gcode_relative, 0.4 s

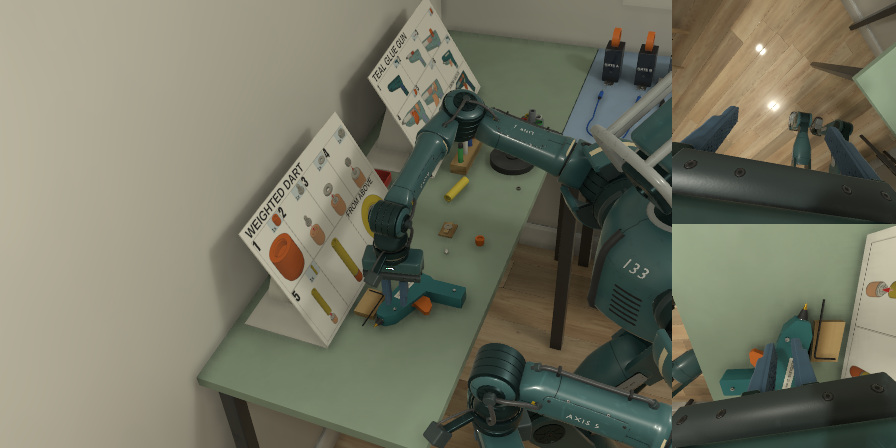R 490 -157 882, -1 0 -100, 93 -37 -1, 19. L 440 346 1044, 0 0 -100, 0 -100 0, 110. Base. Camera 637 961 2068, -3 -76 -65, -99 13 -10

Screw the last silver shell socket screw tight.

T1 G91 G1 X-23.1 Y16.4 Z65.7 A0.1 B0.0 C-0.2 S59.9
